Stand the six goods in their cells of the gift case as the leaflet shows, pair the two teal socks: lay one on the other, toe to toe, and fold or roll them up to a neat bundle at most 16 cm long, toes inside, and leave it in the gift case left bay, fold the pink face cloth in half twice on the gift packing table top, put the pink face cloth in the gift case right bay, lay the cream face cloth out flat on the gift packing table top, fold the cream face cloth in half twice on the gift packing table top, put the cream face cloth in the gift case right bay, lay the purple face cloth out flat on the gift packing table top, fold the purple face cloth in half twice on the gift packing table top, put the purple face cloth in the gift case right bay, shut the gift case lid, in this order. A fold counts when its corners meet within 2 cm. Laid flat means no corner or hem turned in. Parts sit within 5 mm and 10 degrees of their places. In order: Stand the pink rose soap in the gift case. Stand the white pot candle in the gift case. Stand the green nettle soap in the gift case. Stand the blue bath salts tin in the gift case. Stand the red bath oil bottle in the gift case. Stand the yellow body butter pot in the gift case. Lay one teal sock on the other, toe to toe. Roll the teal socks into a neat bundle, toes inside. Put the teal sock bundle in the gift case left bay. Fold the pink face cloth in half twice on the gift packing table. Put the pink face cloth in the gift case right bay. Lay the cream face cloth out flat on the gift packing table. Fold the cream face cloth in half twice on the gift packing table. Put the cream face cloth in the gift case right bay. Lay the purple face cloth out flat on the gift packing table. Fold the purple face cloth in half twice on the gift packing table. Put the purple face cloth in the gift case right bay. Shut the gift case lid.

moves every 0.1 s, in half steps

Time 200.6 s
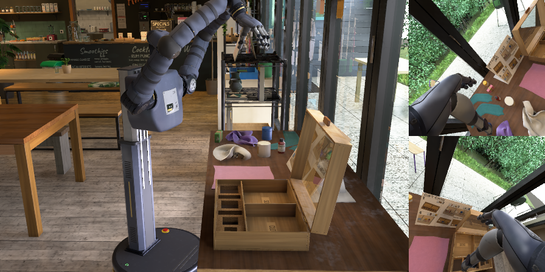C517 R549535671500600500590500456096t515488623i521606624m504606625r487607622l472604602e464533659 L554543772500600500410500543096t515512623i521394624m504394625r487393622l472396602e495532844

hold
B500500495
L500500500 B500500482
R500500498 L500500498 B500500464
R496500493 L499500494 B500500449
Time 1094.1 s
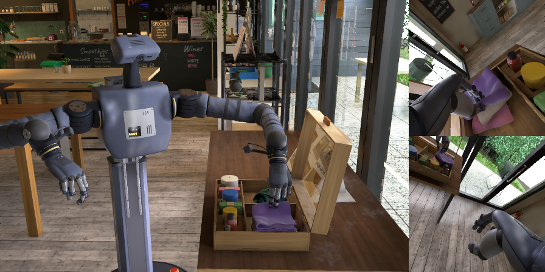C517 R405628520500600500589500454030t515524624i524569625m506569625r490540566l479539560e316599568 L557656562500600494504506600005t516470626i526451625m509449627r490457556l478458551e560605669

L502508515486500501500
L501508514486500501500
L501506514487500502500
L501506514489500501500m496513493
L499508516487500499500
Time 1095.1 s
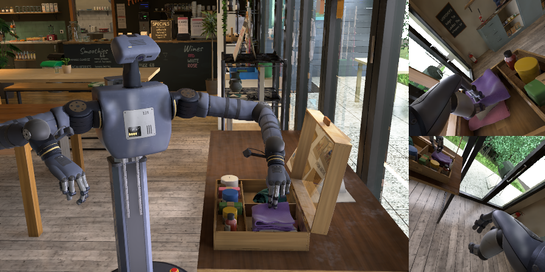C517 R405628520500600500589500454030t515524624i524569625m506569625r490540566l479539560e316599568 L558659568499597474504526597005t516469626i526451625m509449627r490457556l478458551e560606682

hold
hold
L500502503501500499500t501471490m496513493
L500502506504500498500t500479493i497504498m497505495r500501502l500501501
L500502506t499496497i498491500m499491498r500501504l500501503
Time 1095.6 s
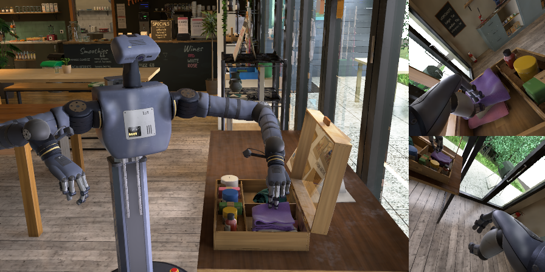C517 R405628520500600500589500454030t515524624i524569625m506569625r490540566l479539560e316599568 L558660569499597476504524597005t516469626i526449626m507447627r490458557l478459552e560606682

L499500504503500500500t499507498i499481500m500479500r500503507l501502507
L499500504503500500500t499510498i498480499m499482498r500502508l501501505
L500500503503500500500t500512499i498482498m499486498l500501502
L502500504504500501500t500506500i499493500m499496499r500500502l500500502
L499500504506500500500t500501500i500499500m500500501r500500501l500501502
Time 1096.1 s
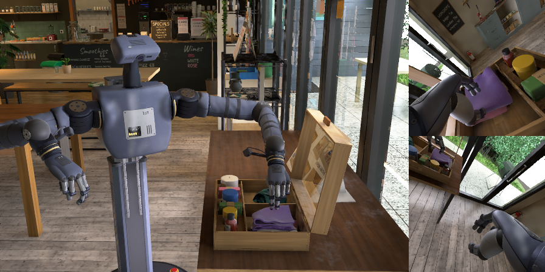C517 R405628520500600500589500454030t515524624i524569625m506569625r490540566l479539560e316599568 L558660570499598478503522598037t515479624i524426625m506427624r490460565l478460557e560606682

L499498504m500502501r500500501
L499500504503500500500i500502500
L502500504504500501500
hold
L500498500503500500500
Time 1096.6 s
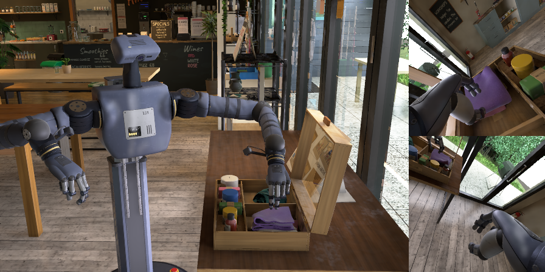C517 R405628520500600500589500454030t515524624i524569625m506569625r490540566l479539560e316599568 L558660571499598482503518598034t515478624i524429625m506429625r490460566l478461559e560605682

hold
hold
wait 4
L500492500
L500480500
L500466500
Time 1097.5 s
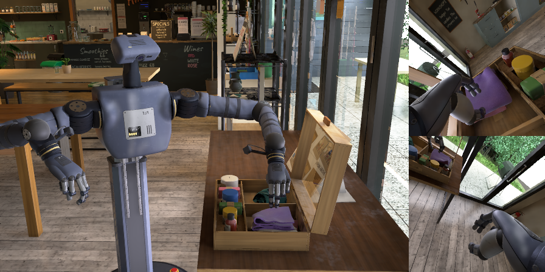C517 R405628520500600500589500454030t515524624i524569625m506569625r490540566l479539560e316599568 L558658571499598483503517598034t515478624i524429625m506429625r490460566l478461559e560605682

L499458501
L494458503501490499500
L487462505503482500500
L485470508504478501500
L486474509506476503500
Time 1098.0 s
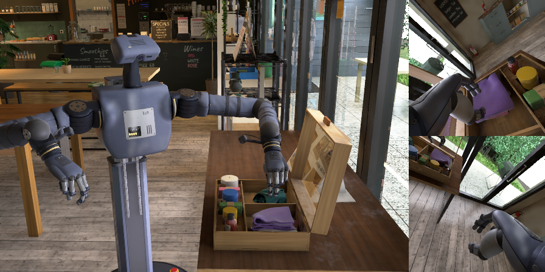C517 R405628520500600500589500454030t515524624i524569625m506569625r490540566l479539560e316599568 L556648572501599484493516598034t515478624i524429625m506429625r490460566l478461559e560602683

L488474508504476501500e501486496
L486474506506476500500
L486476506506476500500
L485476508504478501500
L486480506504480501500
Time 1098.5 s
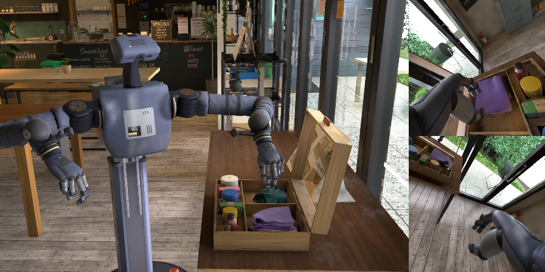C517 R405628520500600500589500454030t515524624i524569625m506569625r490540566l479539560e316599568 L552641574503599489471511595034t515478624i524429625m506429625r490460566l478461559e560600682

L490484505504484501500
L493488502503490500500
L496492502501494501500
L499496501501496501500
hold
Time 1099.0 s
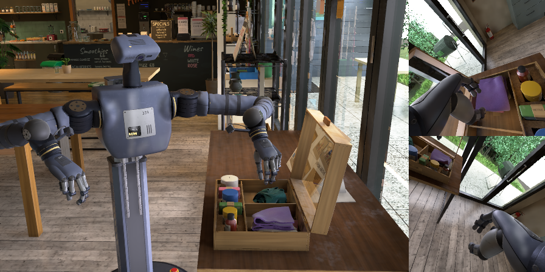C517 R405628520500600500589500454030t515524624i524569625m506569625r490540566l479539560e316599568 L551638575503600492461509592034t515478624i524429625m506429625r490460566l478461559e561599680

L500500500
hold
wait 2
L503502497500498500500t500503501i500497501m500497500
L505504494501492501500i500497501
L509506490504486504500i500498500
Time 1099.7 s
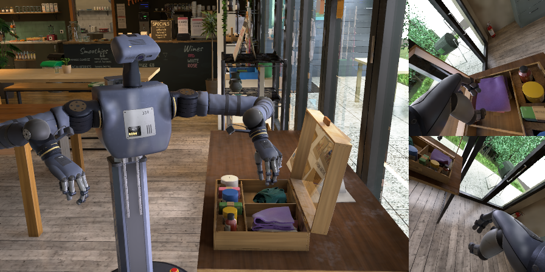C517 R405628520500600500589500454030t515524624i524569625m506569625r490540566l479539560e316599568 L551639574503600493457507590039t515480625i524426626m506426626r490460566l478461559e561599679

L515508484504484504500t500501500
L518510481506480505500
L520512478507476507500
L522510476507474507500
L522512476506474505500
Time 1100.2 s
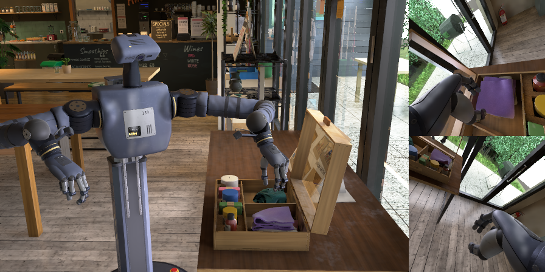C517 R405628520500600500589500454030t515524624i524569625m506569625r490540566l479539560e316599568 L556641569497600499439499580040t515481625i524426625m506426626r490460566l478461559e561601669

L522512476506474505500
L520512478507474507500
L520510478507474507500
L522512476506474505500e494496459
L522512476506474505500
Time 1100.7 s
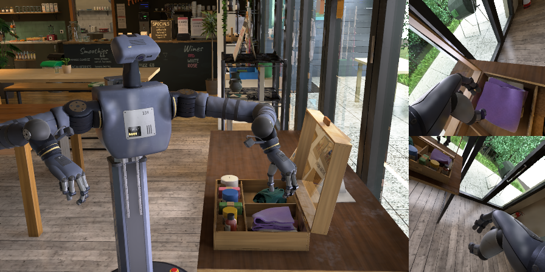C517 R405628520500600500589500454030t515524624i524569625m506569625r490540566l479539560e316599568 L561645563491600504424491564040t515481625i524426625m506426626r490460566l478461559e559602658

L522512479506474505500
L522512479507474507500
L523512478507474507500
L522516476506476505500
L517522478506476505500
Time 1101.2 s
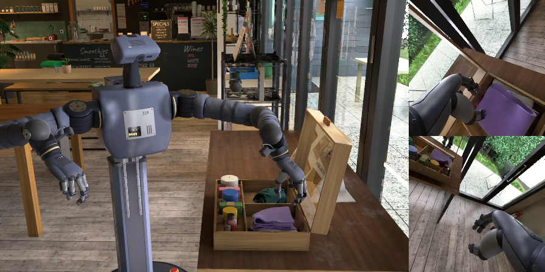C517 R405628520500600500589500454030t515524624i524569625m506569625r490540566l479539560e316599568 L568649557483598507411481541040t515481625i524426625m506426626r490460566l478461559e556602646

L515528481505478507500
L509530484502482507500
L507526490502488504500
L504516493502494504500
L503506497
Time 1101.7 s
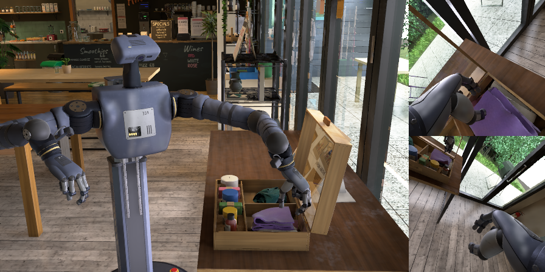C517 R405628520500600500589500454030t515524624i524569625m506569625r490540566l479539560e316599568 L570655553476597507408475529040t515481625i524426625m506426626r490460566l478461559e552605638

hold
hold
L500504500
L500508500
L499514499
L499518499
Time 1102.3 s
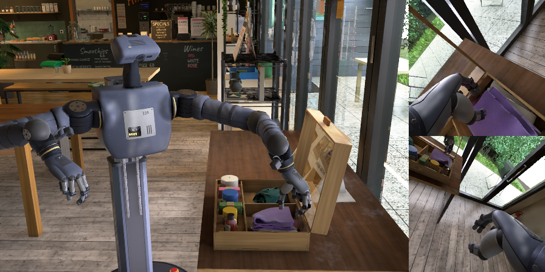C517 R405628520500600500589500454030t515524624i524569625m506569625r490540566l479539560e316599568 L569656553477597507408475529040t515481625i524426625m506426626r490460566l478461559e552606638

L499520499
L501520499
L501514499
L500508500
hold
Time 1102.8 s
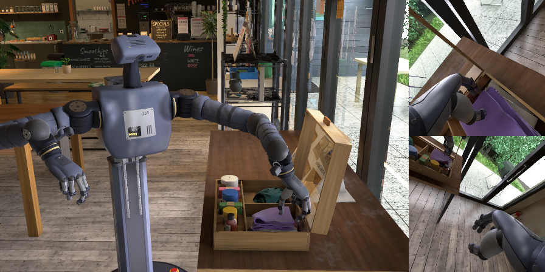C517 R405628520500600500589500454030t515524624i524569625m506569625r490540566l479539560e316599568 L569661553477597507408475529040t515481625i524426625m506426626r490460566l478461559e551608638

hold
hold
L499500499
hold
L496500499
L494500497
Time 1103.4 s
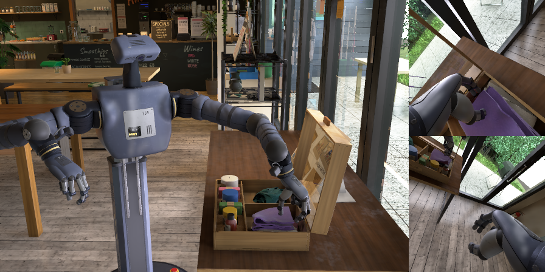C517 R405628520500600500589500454030t515524624i524569625m506569625r490540566l479539560e316599568 L569661552477597507408475529040t515481625i524426625m506426626r490460566l478461559e551608638

L494500497
L494500497
L493500496
L491500495
L493500493
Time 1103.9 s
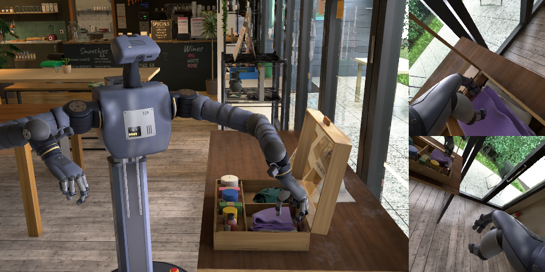C517 R405628520500600500589500454030t515524624i524569625m506569625r490540566l479539560e316599568 L567661551477597507408475529040t515481625i524426625m506426626r490460566l478461559e551608637

L494500495
L494498497
L496498499
L497500497
L499500499
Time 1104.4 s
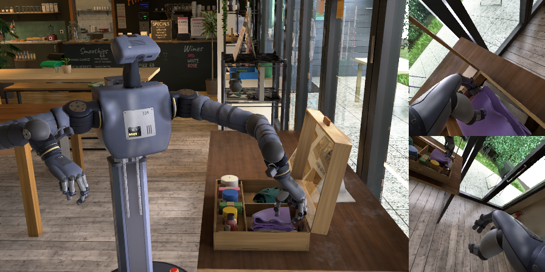C517 R405628520500600500589500454030t515524624i524569625m506569625r490540566l479539560e316599568 L566661550477597507408475529040t515481625i524426625m506426626r490460566l478461559e550608636

hold
hold
L501496501
L503492500
L504484501
L506480503e504482501
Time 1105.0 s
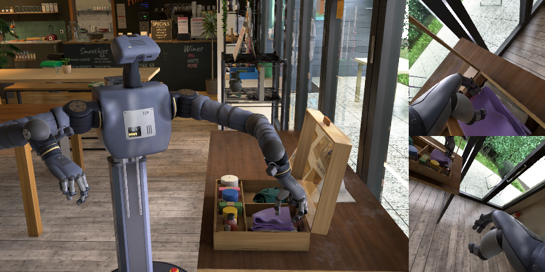C517 R405628520500600500589500454030t515524624i524569625m506569625r490540566l479539560e316599568 L566659550477597507408475529040t515481625i524426625m506426626r490460566l478461559e550607636

L507474504e504482501
L507472504e503488503
L504474504e503490503
L503480503
L501486501
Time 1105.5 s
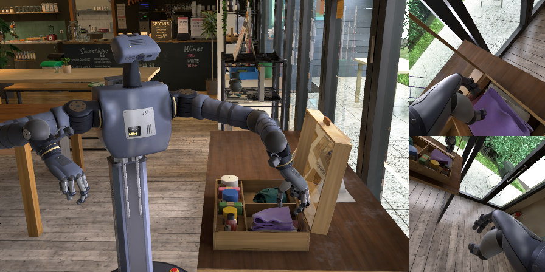C517 R405628520500600500589500454030t515524624i524569625m506569625r490540566l479539560e316599568 L568653551477597507408476529040t515481625i524426625m506426626r490460566l478461559e551604636

L500492503
hold
hold
hold
L501500499500502500500
L500500497500506500500
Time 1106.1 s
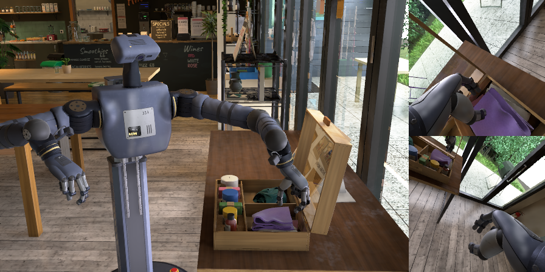C517 R405628520500600500589500454030t515524624i524569625m506569625r490540566l479539560e316599568 L568652551477597508408475530040t515481625i524426625m506426626r490460566l478461559e552603637

L497500497499512499500
L496500496499516499500
L498500496500520500500
L497500494500524500500
L497502494500526500500
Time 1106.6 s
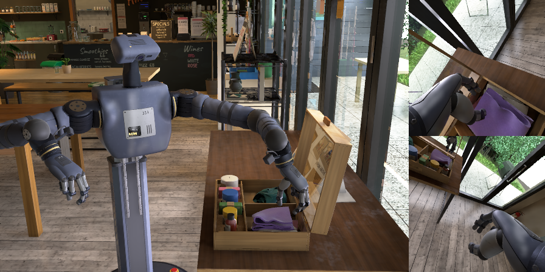C517 R405628520500600500589500454030t515524624i524569625m506569625r490540566l479539560e316599568 L567652550479597511414476544040t515481625i524426625m506426626r490460566l478461559e552604637

L497502494500524500500
L497500494499524499500
L494500495499524499500
L494500495500524500500
L495500493500526500500
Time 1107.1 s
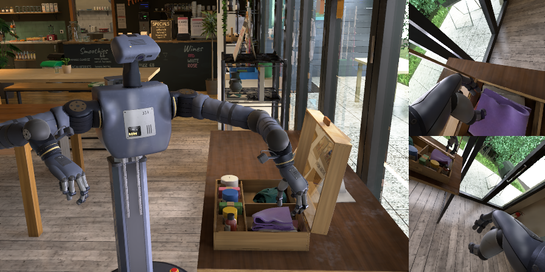C517 R405628520500600500589500454030t515524624i524569625m506569625r490540566l479539560e316599568 L566652549483597516428476565040t515481625i524426625m506426626r490460566l478461559e552604638

L495502493500526500500
L497502494500524500500
L497500494499524499500
L494500495499524499500
L496502496500524500500e501494501
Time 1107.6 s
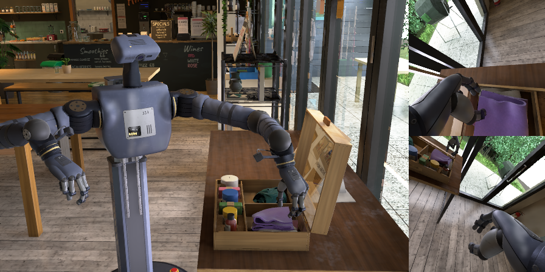C517 R405628520500600500589500454030t515524624i524569625m506569625r490540566l479539560e316599568 L565653547487597519445477580040t515481625i524426625m506426626r490460566l478461559e552605638

L497502494499524501500
L497500494500524500500
L495500493500524500500
L494500495500526500500
L496502496499526499500
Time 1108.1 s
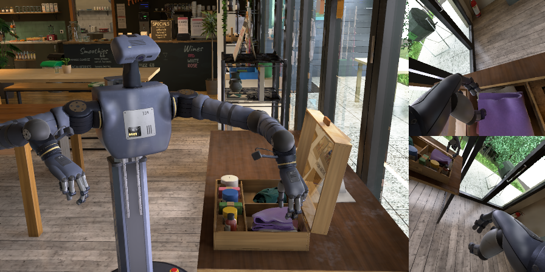C517 R405628520500600500589500454030t515524624i524569625m506569625r490540566l479539560e316599568 L564653546492597521463477590040t515481625i524426625m506426626r490460566l478461559e552604637

L498508496499524499500
L500514497500524500500
L500516497500524500500
L501518496500524500500
L498522496499518501500
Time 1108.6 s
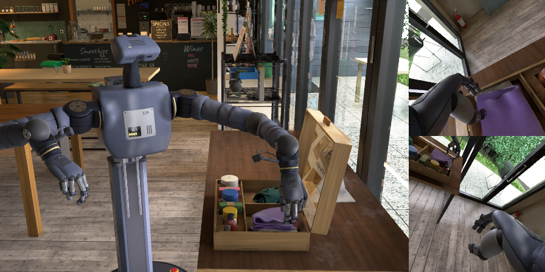C517 R405628520500600500589500454030t515524624i524569625m506569625r490540566l479539560e316599568 L564656545497597522485477596040t515481625i524426625m506426626r490460566l478461559e551606636

L499526499500512500500
L500524500500506500500
L501518501
hold
L500502500
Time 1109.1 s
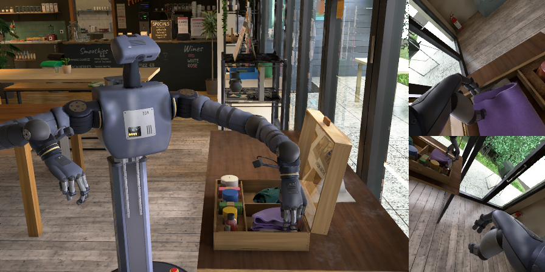C517 R405628520500600500589500454030t515524624i524569625m506569625r490540566l479539560e316599568 L564662544498597522490478597040t515481625i524426625m506426626r490460566l478461559e550609635

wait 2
L501500501
hold
L502500504
L502500507
L502498507
L502498507
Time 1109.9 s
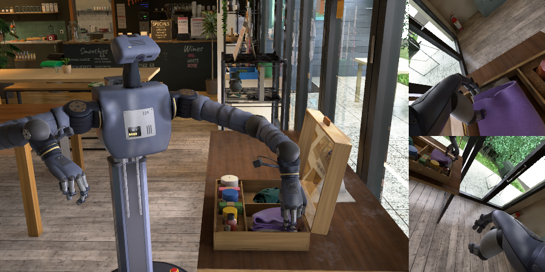C517 R405628520500600500589500454030t515524624i524569625m506569625r490540566l479539560e316599568 L564662546498597522490478597040t515481625i524426625m506426626r490460566l478461559e551609637

L502500507
L502500507
L503500506
L503500506
hold
